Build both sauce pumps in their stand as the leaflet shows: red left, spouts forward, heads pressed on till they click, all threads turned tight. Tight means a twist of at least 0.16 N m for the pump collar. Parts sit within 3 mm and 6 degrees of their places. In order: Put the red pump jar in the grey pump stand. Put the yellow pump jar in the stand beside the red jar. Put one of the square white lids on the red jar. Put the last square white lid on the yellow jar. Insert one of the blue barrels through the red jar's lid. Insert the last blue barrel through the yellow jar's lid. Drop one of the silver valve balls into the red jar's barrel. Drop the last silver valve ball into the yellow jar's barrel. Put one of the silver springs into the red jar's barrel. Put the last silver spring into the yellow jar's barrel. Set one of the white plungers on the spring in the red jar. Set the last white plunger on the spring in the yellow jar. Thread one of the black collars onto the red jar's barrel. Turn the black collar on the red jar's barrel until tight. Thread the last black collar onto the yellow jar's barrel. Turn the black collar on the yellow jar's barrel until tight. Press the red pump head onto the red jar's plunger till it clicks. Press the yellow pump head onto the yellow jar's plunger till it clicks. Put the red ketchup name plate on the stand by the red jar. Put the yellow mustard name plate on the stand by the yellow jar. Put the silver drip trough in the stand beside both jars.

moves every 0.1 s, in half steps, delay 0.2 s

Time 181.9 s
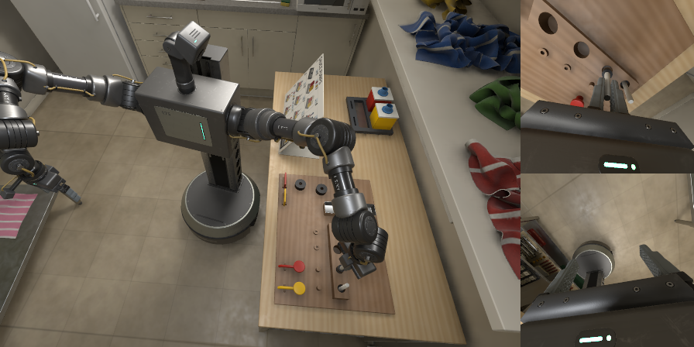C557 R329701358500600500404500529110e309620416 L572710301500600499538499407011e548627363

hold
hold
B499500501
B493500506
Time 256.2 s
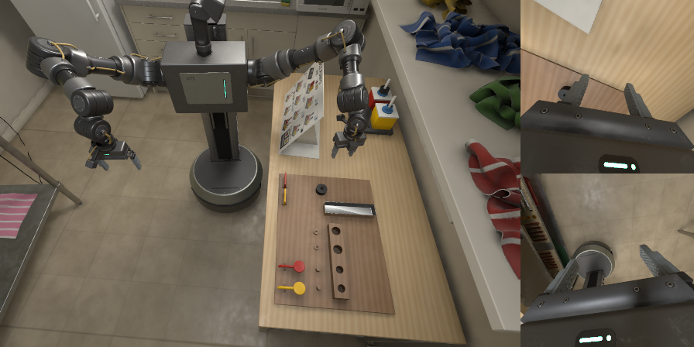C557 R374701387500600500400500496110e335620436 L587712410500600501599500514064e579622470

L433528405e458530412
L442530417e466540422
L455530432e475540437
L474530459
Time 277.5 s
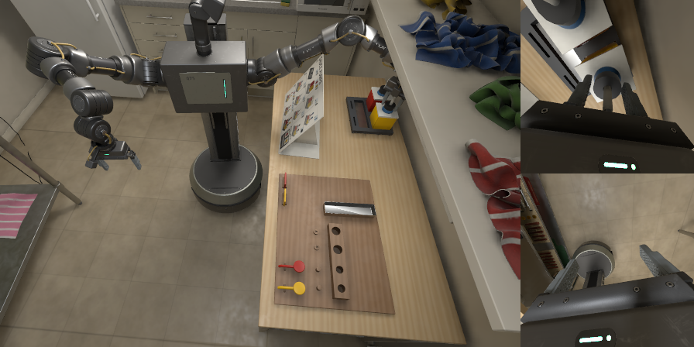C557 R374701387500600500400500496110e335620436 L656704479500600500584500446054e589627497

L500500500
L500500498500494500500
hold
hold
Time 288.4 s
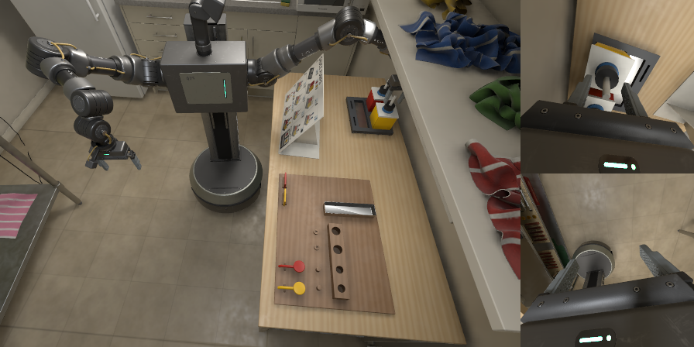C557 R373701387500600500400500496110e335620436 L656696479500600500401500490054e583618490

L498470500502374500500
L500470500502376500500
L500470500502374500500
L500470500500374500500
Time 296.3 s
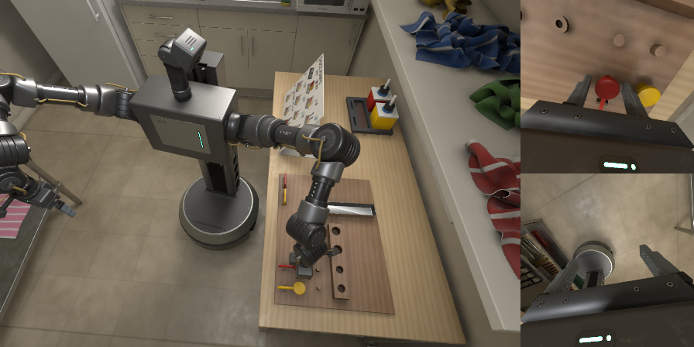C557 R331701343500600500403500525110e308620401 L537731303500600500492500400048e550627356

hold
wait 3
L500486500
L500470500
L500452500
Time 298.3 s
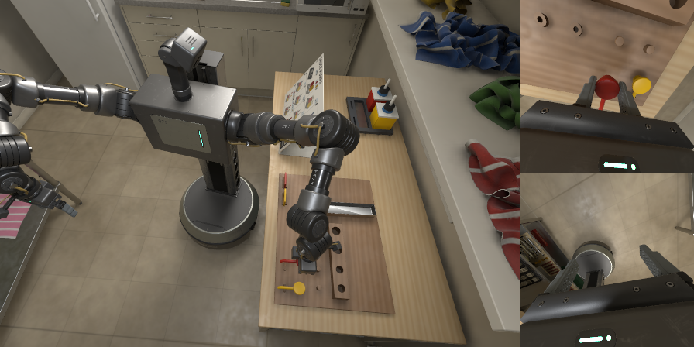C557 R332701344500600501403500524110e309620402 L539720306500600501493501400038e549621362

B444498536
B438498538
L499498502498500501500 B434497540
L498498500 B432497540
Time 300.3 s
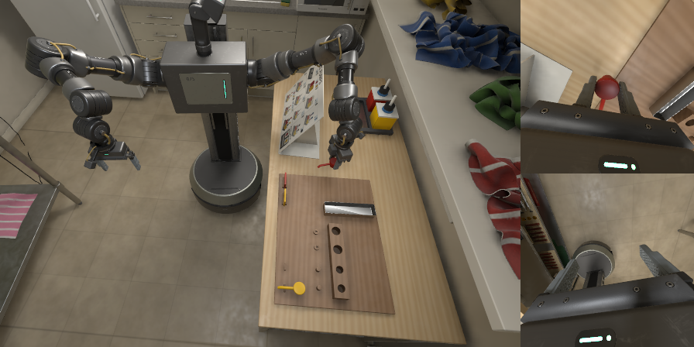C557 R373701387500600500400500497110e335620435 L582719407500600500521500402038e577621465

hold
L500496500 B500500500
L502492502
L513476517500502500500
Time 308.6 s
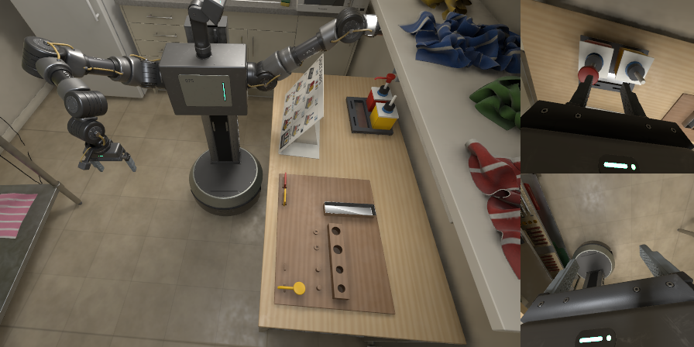C557 R369700383500600500400500500110e333620433 L658678496500600499489499401050e585620493

R496502499 L497498494 B564498455
B565497454
B562497454
B557498459
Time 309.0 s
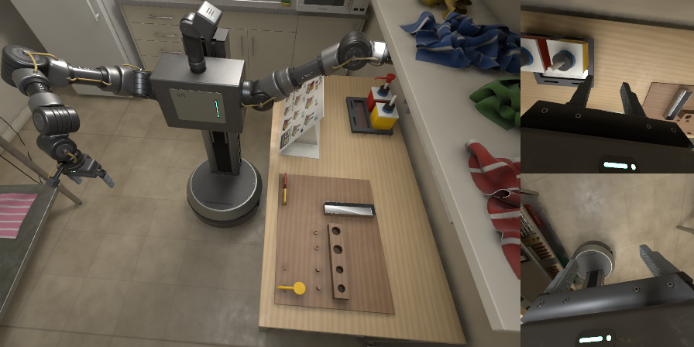C557 R352701368500600500401500513110e323620423 L652678443500600500477500403050e581620453

B549498466
B538499472
L503500508 B524499482
R504496505 L502500512 B511500493
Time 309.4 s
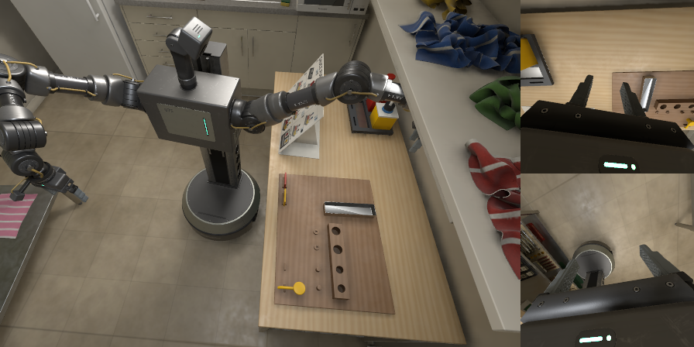C557 R334701357500600501403500524110e312620415 L641678395500600501466501406050e571620413

L504500511
hold
hold
hold
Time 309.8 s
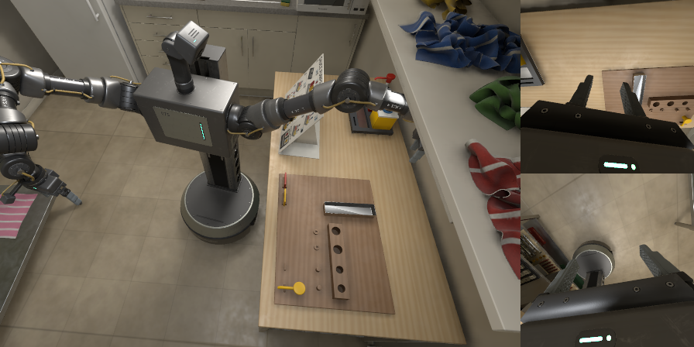C557 R331700355500600500403500526110e309620412 L640678389500600500464500407050e568620403

hold
hold
hold
hold
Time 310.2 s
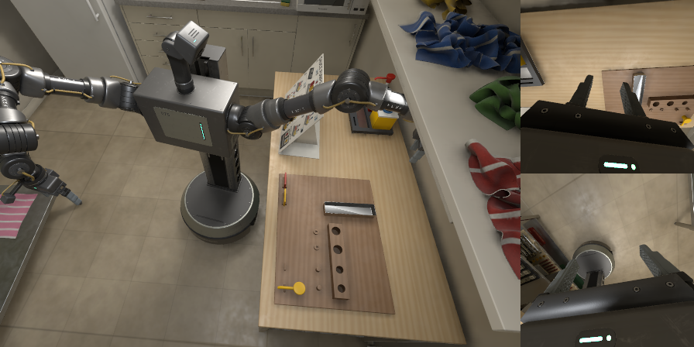C557 R331701355500600500403500526110e309620413 L639678388500600500464500407050e568620403

hold
hold
L495490491500500500508
L487486477500498500500
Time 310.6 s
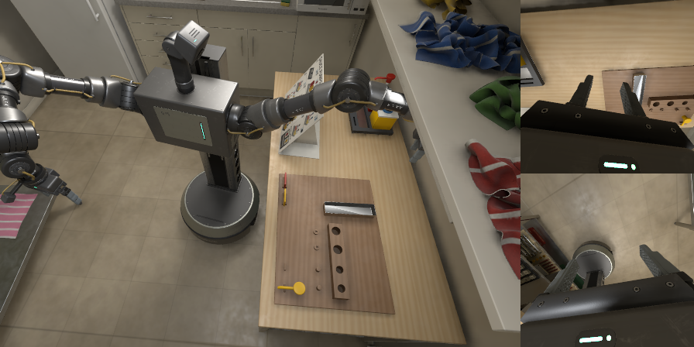C557 R331701355500600500404500526110e309620413 L639678388500600500464500407050e568620403

L472496446500496500500
L457516418500494500500
L448528400500494500500
L447532396500494500500
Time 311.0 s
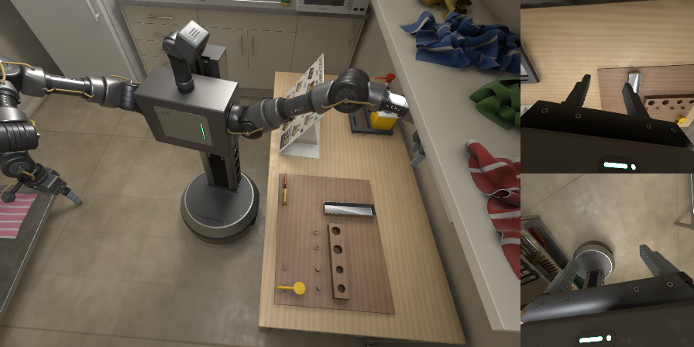C557 R331701355500600500404500526110e309620413 L636678382500600500465500406058e566619401

L442532396500494500500
L440534396498494501500
L435532398498494501500
L434532401498494501500
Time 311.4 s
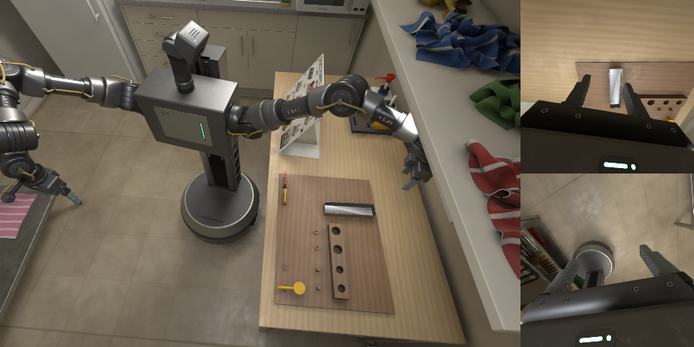C557 R331701355500600500404500526110e309620413 L625684362500600501469501405058e563618394

L431532404500494500500
L427534406500492500500
L423534407
L420534410498494501500
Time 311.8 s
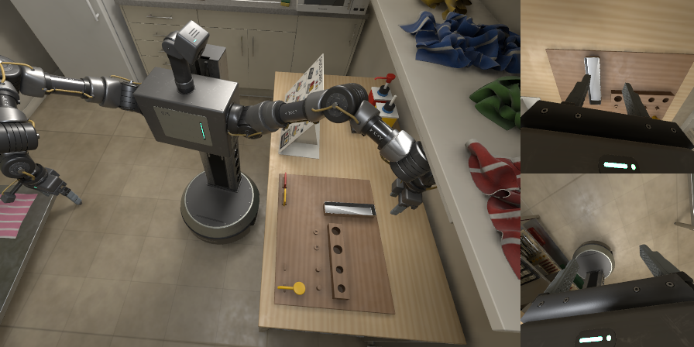C557 R331701355500600500404500526110e309620413 L612690343500600501474501404058e560618388

L417534413498494501500
L414534419498492501500
L411534420498492501500
L409534421498492501500
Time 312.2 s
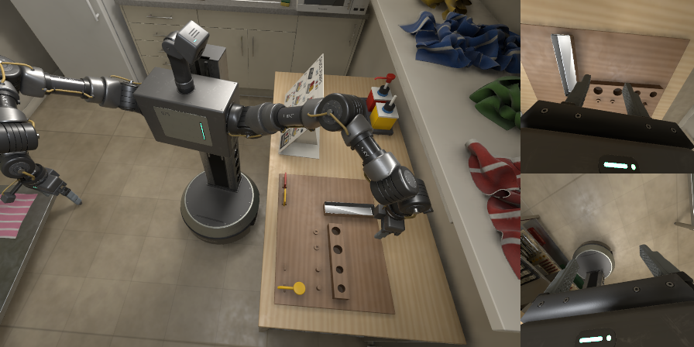C557 R331701355500600500404500526110e309620413 L595698323500600501478501402058e556621378

L407532426498494501500
L405532426500494500500
L402532432500494500500
L401534434498494501500
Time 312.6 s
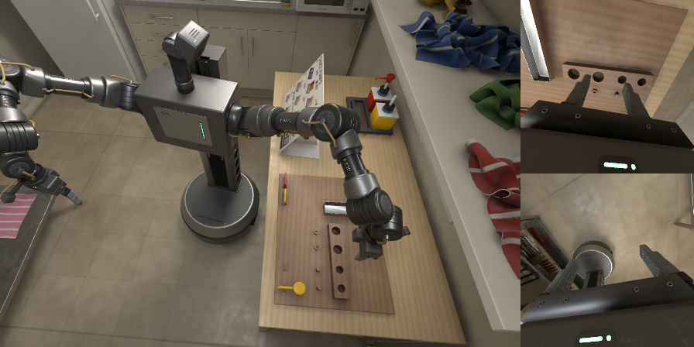C557 R331701355500600500404500526110e309620413 L579704310500600500483500402058e552623371

L396534438499494503500
L395532441499494503500
L394530445500494500500
L393532448498494501500
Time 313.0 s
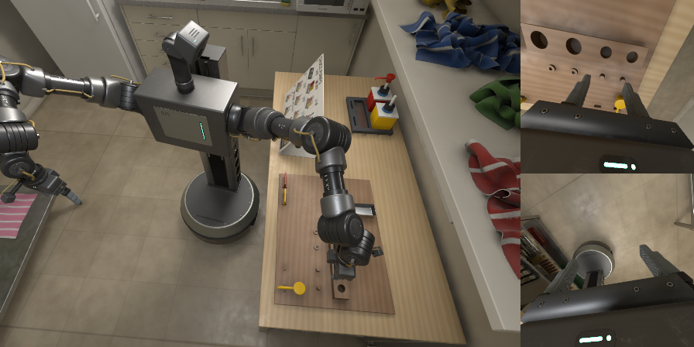C557 R331701355500600500404500526110e309620413 L557711296500600501487501401058e543627359

L402532453498494501500
L418530462498494501500
L450530476
L479528489
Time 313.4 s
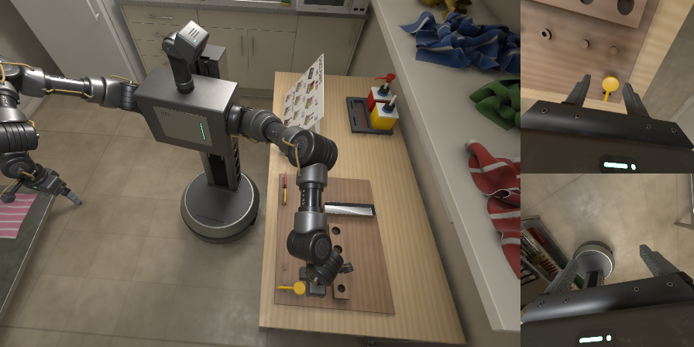C557 R331701355500600500404500526110e309620413 L540717288500600500491500400058e536630353

L497524497501500502500
L500514500
hold
hold
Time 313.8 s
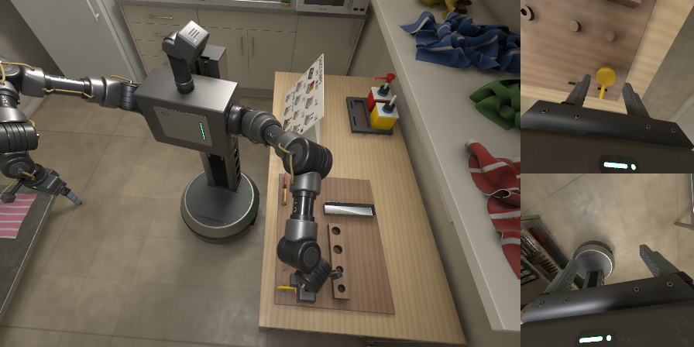C557 R331701355500600500404500526110e309620413 L535722285500600500492500400058e532634349

hold
hold
hold
L503516503
L503532503
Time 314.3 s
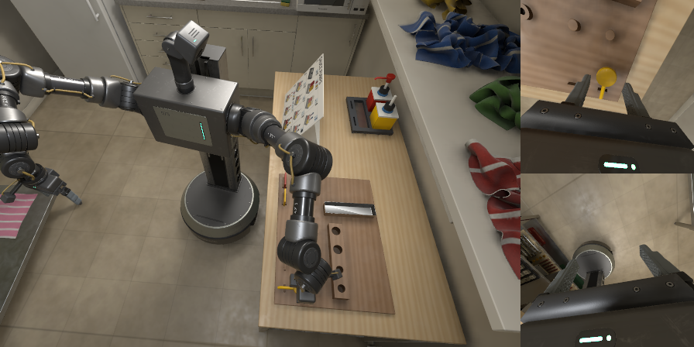C557 R331701355500600500404500526110e309620413 L535722285500600500492500400058e533634349

L503544503
L502540499
L500530500
L498516501
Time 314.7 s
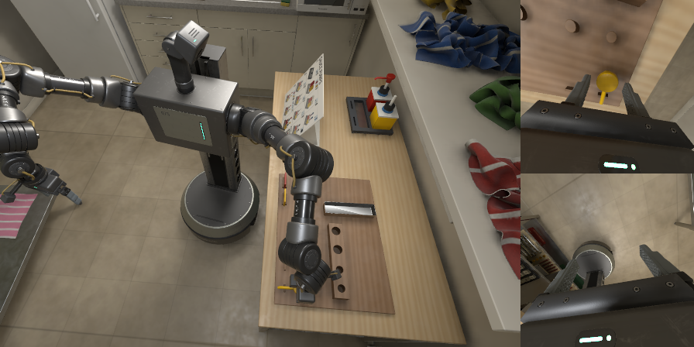C557 R331701355500600500404500526110e309620413 L536728286500600501492500400058e534637348

hold
hold
hold
L502500499500500500471
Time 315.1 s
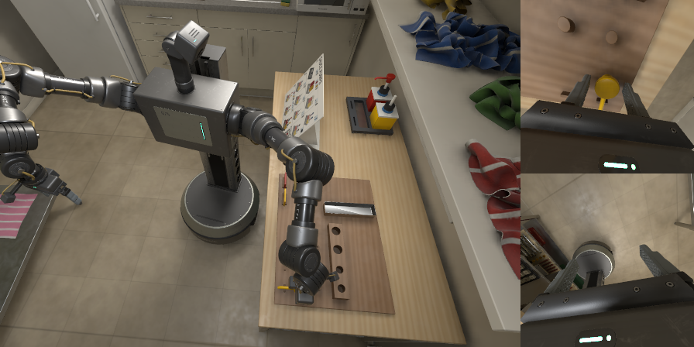C557 R331701355500600500404500526110e309620413 L535731286500600500492500400058e535638348

hold
hold
hold
hold
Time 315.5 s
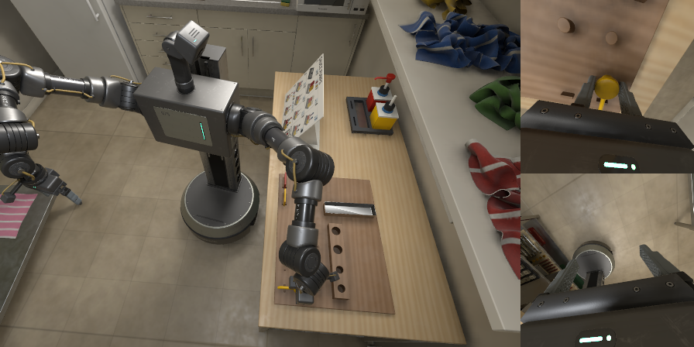C557 R331701355500600500404500526110e309620413 L536731286500600500492500400038e535638348

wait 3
L499486503
L499472503
L500452500
L500444500
L500452500
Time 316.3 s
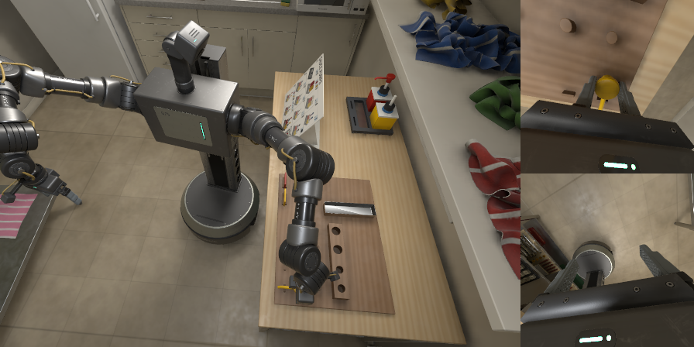C557 R331701355500600500404500526110e309620413 L536729286500600500492500400038e535637348

L500468500
L500486500
hold
L500498500
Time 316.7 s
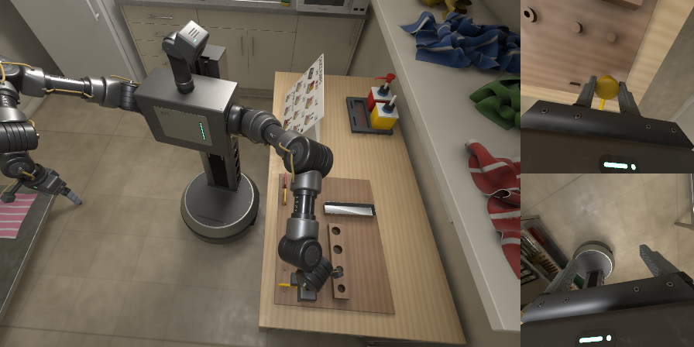C557 R331701355500600500404500526110e309620413 L536720286500600500492500400038e532632350

hold
hold
hold
B499500501
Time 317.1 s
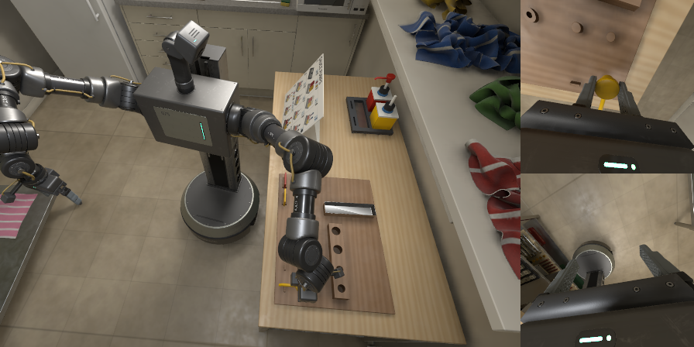C557 R331701355500600500404500526110e309620413 L536719286500600500492500400038e532632350

B492500507
B478500519
L504498505 B462499533
R508492510 L508494512 B450498544
B443497550
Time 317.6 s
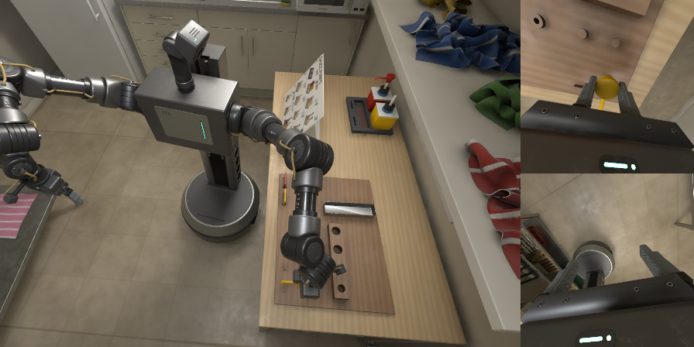C557 R335702356501600501403500523110e313620415 L542720293500600501495501400038e539632362

B441497550
R498502499 B446498545
L495500497500500498500 B456498536
L495502495 B469499526
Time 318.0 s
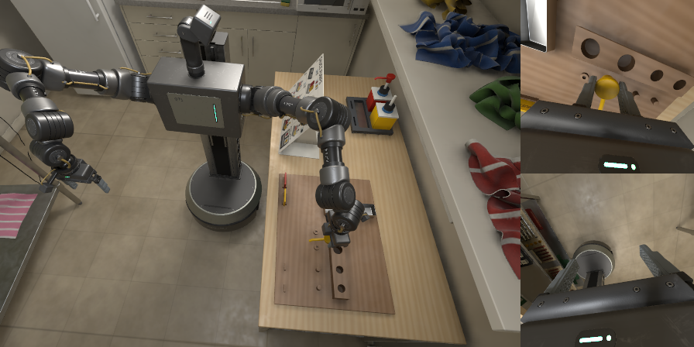C557 R355700366500600500401500511110e323620419 L568719330500600500508500400038e554632392

R497502496 B485500512
R497502494 L497504492
hold
L495500495
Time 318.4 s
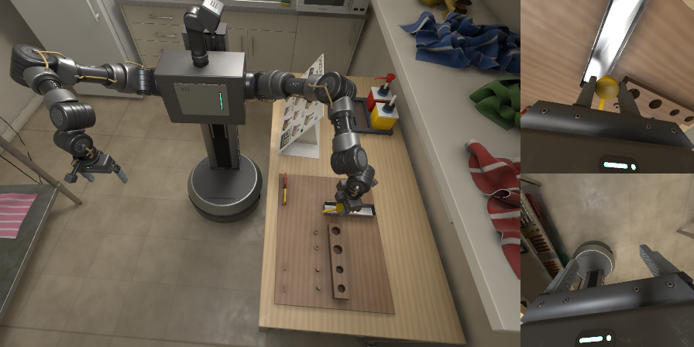C557 R365700373500600500400500503110e329620423 L580719355500600499516499401038e562632415

hold
hold
hold
hold
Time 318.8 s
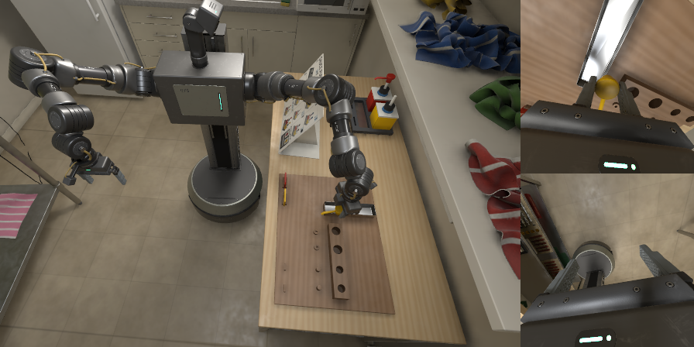C557 R364701373500600500400500503110e329620423 L579719353500600500516500401038e561632415

hold
hold
hold
L500496502
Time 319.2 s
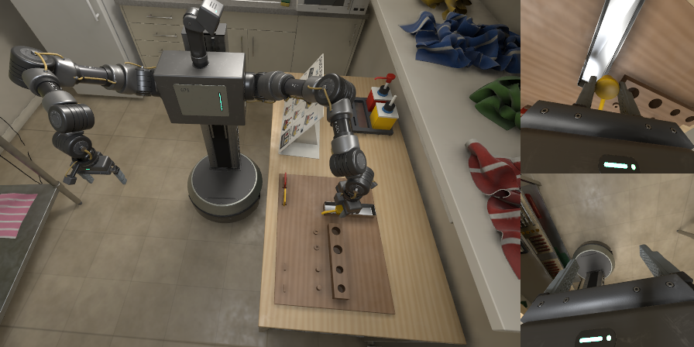C557 R364701372500600500400500503110e329620423 L579719353500600500516500401038e561632415

L502492502
L512478515
L528466533500502500500
L549462561500504500500
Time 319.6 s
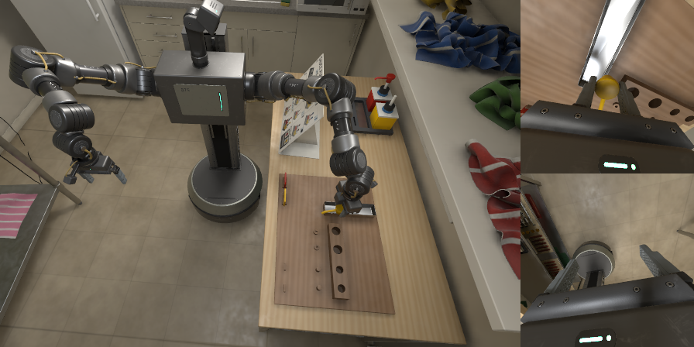C557 R364701372500600500400500503110e329620423 L579719353500600500516500401038e561632415

L566466581
L575470590500504500500
L577472590500506500500
L573472590502506500500
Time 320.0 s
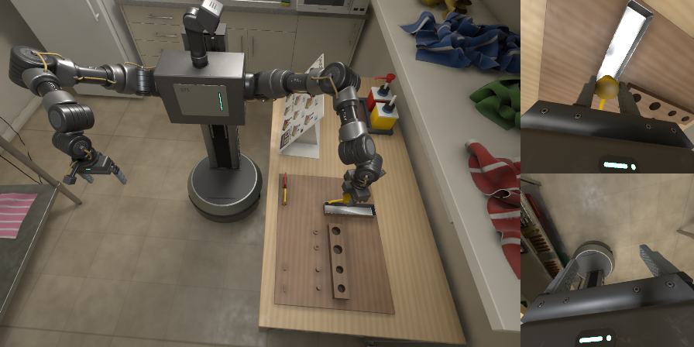C557 R364701372500600500400500503110e329620423 L587712363500600500514499401038e566627424

L571470590502506500500
L570468594502504500500
L570470596500504500500
L568470597502506500500
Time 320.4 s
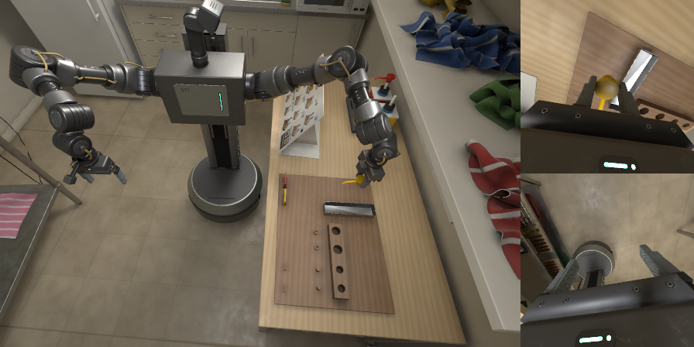C557 R364701372500600500400500503110e329620423 L602707380500600500510500401038e574623438

L568470597502506500500
L566470597502506500500
L562470597
L560470600500504498500
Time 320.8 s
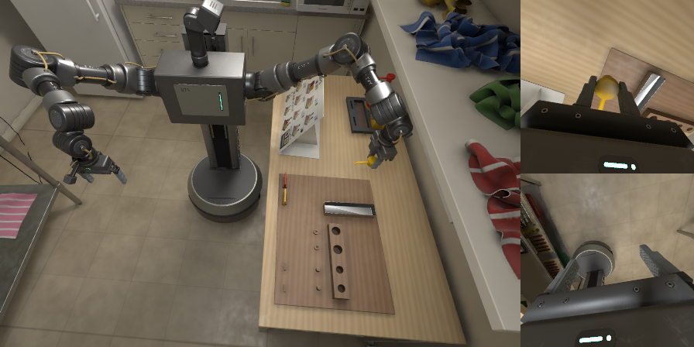C557 R364700372500600500400500503110e329620423 L615701399500600500506500400038e578620452

L560470602500504498500
L558470602502506500500
L556470602502506500500
L554468602502506500500
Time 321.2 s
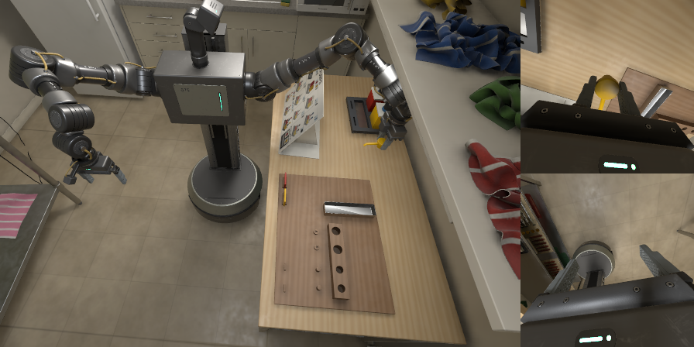C557 R364701372500600500400500503110e329620423 L627695418500600499503499400038e580617463

L553470605
L553470605502504498500
L551470605502506498500
L549470605500506500500
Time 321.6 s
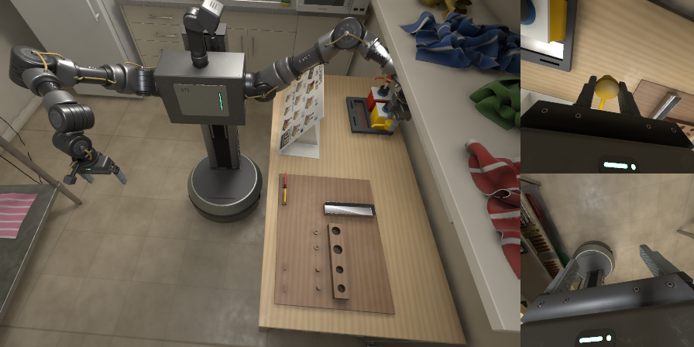C557 R364701372500600500400500503110e329620423 L638690438499600500500500400038e579616470

L545470605500504500500
L543472606502504500500
L543472604502506500500
L537478594
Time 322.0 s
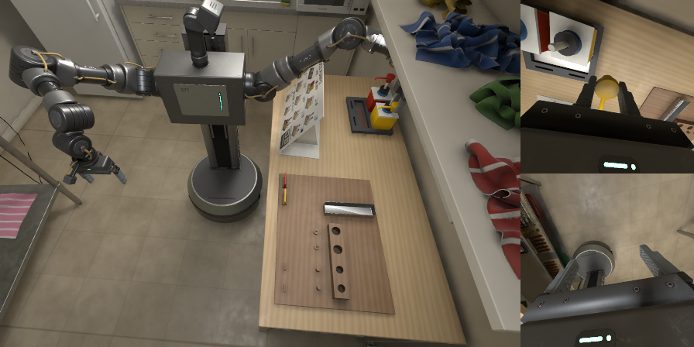C557 R364701372500600500400500503110e329620423 L648683461500600499496499400038e580617474

L531486577500504500500
L518502548
L509516521
L501518506
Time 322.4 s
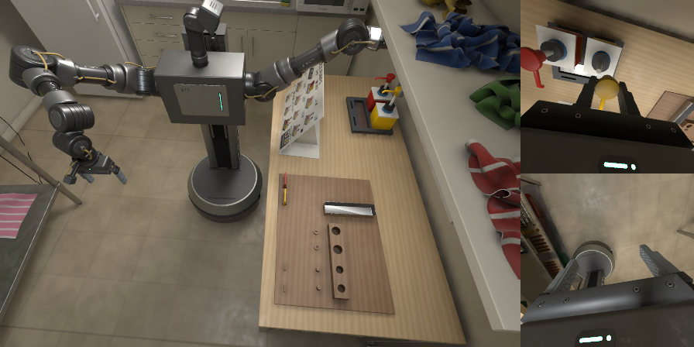C557 R364701372500600500400500503110e329620423 L655680477499600500493500400038e583620475

L500512500
L500506500
L500504500
hold
